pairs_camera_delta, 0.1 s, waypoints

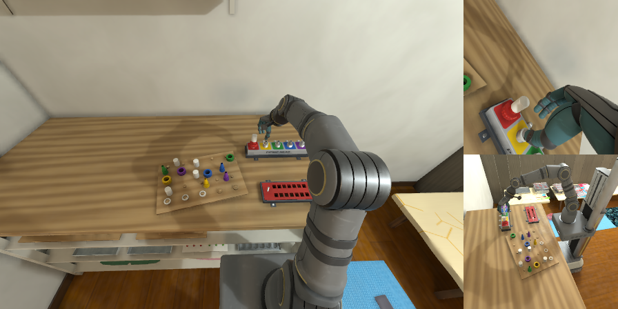R 136 -85 724, 0 68 73, -30 -70 65, 30, tips 13 18 104, 20 60 105, 5 60 105. Base. Camera 584, 0 -70 -72

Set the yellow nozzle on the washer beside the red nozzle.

position x=-86 y=+52 z=-39 rotation rx=-0.6 ry=+0.4 rz=-0.2 grip=+1 thumb thumb_x=+0 thumb_y=+0 thumb_z=+0 index index_x=+0 index_y=+0 index_z=+0 middle middle_x=+0 middle_y=+1 middle_z=+0 | base forward=+0 left=+0 turn_left=+0.0
